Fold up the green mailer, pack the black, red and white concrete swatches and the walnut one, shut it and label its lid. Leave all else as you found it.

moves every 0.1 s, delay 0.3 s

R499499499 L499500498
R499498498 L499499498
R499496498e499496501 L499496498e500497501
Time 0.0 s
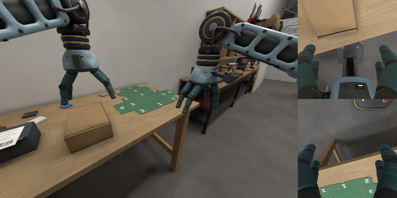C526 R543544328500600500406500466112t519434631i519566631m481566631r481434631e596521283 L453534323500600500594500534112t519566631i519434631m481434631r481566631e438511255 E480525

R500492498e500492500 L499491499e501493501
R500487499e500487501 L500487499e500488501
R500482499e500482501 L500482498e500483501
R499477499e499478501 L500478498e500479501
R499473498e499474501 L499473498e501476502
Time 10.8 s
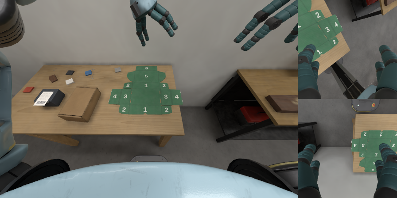C557 R575532312500600500400500500112t519434631i519566631m481566631r481434631e610509251 L511552357562578496567444451112t519566631i519434631m481434631r481566631e440513292 E500556

L445628546514459498500e471547516
L438642524495448506500e477550514
L444638502472436503500
L455611493455422489500
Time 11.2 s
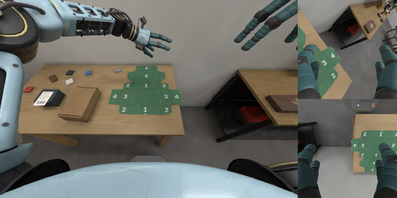C557 R575532311500600500400500500112t519434631i519566631m481566631r481434631e610509251 L509580377581552528558438447112t519566631i519434631m481434631r481566631e431527298 E500556

L460572499449408472500
L454540507451399462500e488544502
Re499498502 L443523507455396459500e484541498
L436517497458398461500e482538495
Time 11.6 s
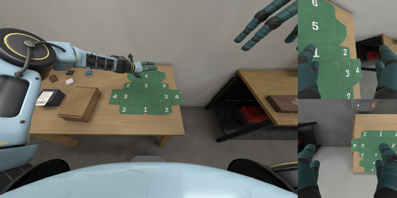C557 R575532311500600500400500500112t519434631i519566631m481566631r481434631e610509251 L490624382544567560563430532112t519566631i519434631m481434631r481566631e426543301 E500556

L435517484461404465500e483532494
L439516472463412471500e484528493
L445516464465421478500e485526491
L451514461467433484500e488526492
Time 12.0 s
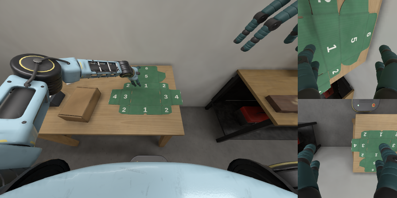C557 R575532312500600500400500500112t519434631i519566631m481566631r481434631e610509251 L471632383510585551457457579112t519566631i519434631m481434631r481566631e420555300 E500556

L457513461470445490500e491522493
L464511465475458494500e493517494
L473508472480470497500e497512496
L482505480487481499500e499508498
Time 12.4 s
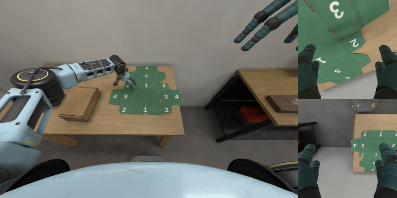C557 R575532311500600500400500500112t519434631i519566631m481566631r481434631e610509251 L456637373500597523407492535112t519566631i519434631m481434631r481566631e415563297 E500556

L490502488492490500500
hold
hold
hold
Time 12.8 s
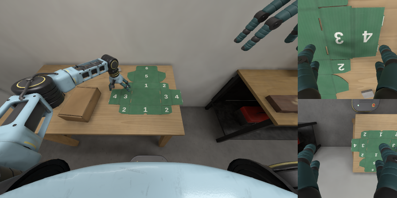C557 R575532312500600500400500500112t519434631i519566631m481566631r481434631e610509251 L447639364500600502400500503112t519566631i519434631m481434631r481566631e413566296 E500556

hold
hold
hold
L499499498
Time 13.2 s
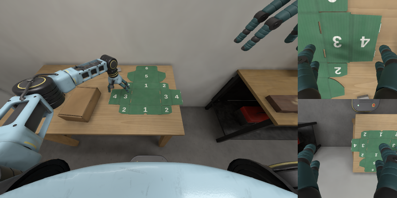C557 R575532312500600500400500500112t519434631i519566631m481566631r481434631e610509251 L446640363500600500400500501112t519566631i519434631m481434631r481566631e413566296 E500556

hold
L499498498
hold
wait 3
R498500500500499501500
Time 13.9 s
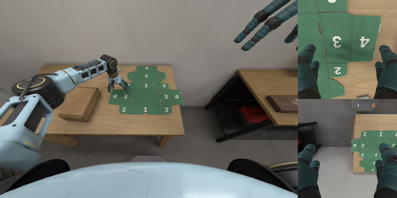C557 R575532312500600500400500500112t519434631i519566631m481566631r481434631e610509251 L446639363500600500400500501112t519566631i519434631m481434631r481566631e413566296 E500556

R492504503500496503500
R484510510500491506500
R472517518500485510500e494500515
R461524526501479515500e491500521
R448531532502475520500e489502527
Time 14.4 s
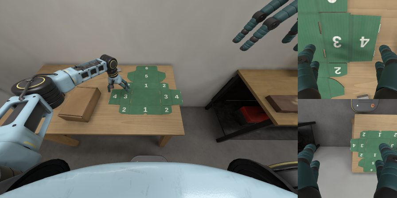C557 R573533313497600500400497496112t519434631i519566631m481566631r481434631e610509253 L446639363500600500400500501112t519566631i519434631m481434631r481566631e413566296 E500556

R436538537504471526500e488506533
R426543541507469531500e486510539
R417549544510469535500e485516544
R411554547515472539500e483523548
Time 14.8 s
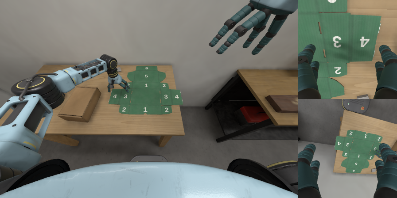C557 R557543323478598497407478470112t519434631i519566631m481566631r481434631e607509260 L446639363500600500400500501112t519566631i519434631m481434631r481566631e413566296 E500556

R408560550519478541500e481532551
R409566553523486540500e479541551
R415575556527495537500e477551551
R425588556530505531500e475559547
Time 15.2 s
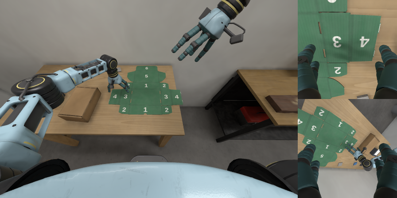C557 R524562340438578495442450435112t519434631i519566631m481566631r481434631e601515276 L446639363500600500400500501112t519566631i519434631m481434631r481566631e413566296 E500556

R440605553531514521500e474570542
R457617545530521509500e474575533
R472602538530524498500e475567523
R485566535530522490500
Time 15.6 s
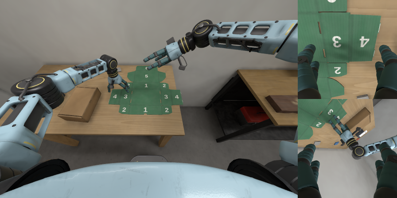C557 R499591359416551518456456421112t519434631i519566631m481566631r481434631e592533292 L446639362500600500400500501112t519566631i519434631m481434631r481566631e413566295 E500556

R495533532528519483500e483532509 Le503500501
R501517527523514477500e485521506 Le503502501
R506518518516511472500e487517504
R513526511506509468500e486517504
